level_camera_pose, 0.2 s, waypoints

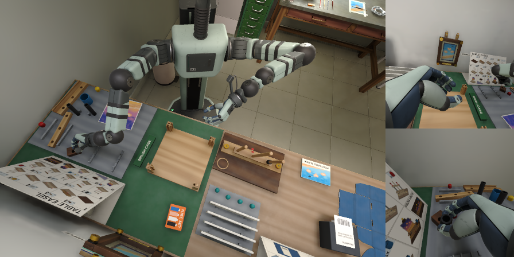R -524 853 278, -54 71 -44, -64 -1 77, 16, tips 12 23 104, 20 51 105, 5 53 105, -8 36 47. L 76 660 367, -87 49 9, 11 2 99, 20, tips 12 -23 105, 18 -55 105, 3 -55 105, -10 -56 102. Base. Camera 962, 3 91 42, 100 -3 0
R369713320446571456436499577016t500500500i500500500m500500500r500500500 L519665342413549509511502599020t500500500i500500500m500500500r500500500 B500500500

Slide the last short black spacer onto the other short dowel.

R369713320446571456436499577001t501508498i500498499m500495498 L519665342413549509511502599019m500501500 B524554500
